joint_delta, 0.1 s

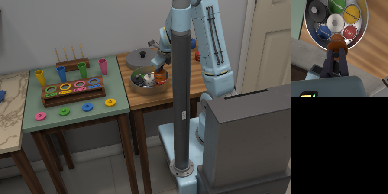R joints -12 17 4 132 16 19 131, 443 131 982, 22 19 -96, 65 -76 1, 14. Torso joints 535. Base. Camera -740 396 1798, 77 -12 -63, -21 -97 -8

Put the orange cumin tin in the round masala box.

R489507505495506494507486 B500500500
